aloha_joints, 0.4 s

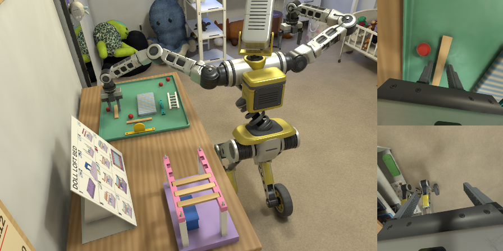R joints -5 115 27 116 -58 97 -145, 320 -338 220, 0 0 -100, 0 -100 0, 110. L joints 114 42 117 55 48 69 -84, 289 703 26, 0 0 -100, 0 -100 0, 34. Torso joints 237. Base. Camera -1167 561 913, 79 -14 -60, -23 -97 -8
[1.984, 0.730, 2.043, 0.957, 0.837, 1.203, -1.468, 0.31, -0.080, 2.004, 0.479, 2.026, -1.010, 1.699, -2.525, 1.00, 0.237, 0.000, 0.000, 0.000]

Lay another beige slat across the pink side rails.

[1.968, 0.734, 2.057, 0.956, 0.842, 1.190, -1.469, 0.31, -0.080, 2.004, 0.479, 2.026, -1.010, 1.699, -2.525, 1.00, 0.237, 0.000, 0.000, 0.000]
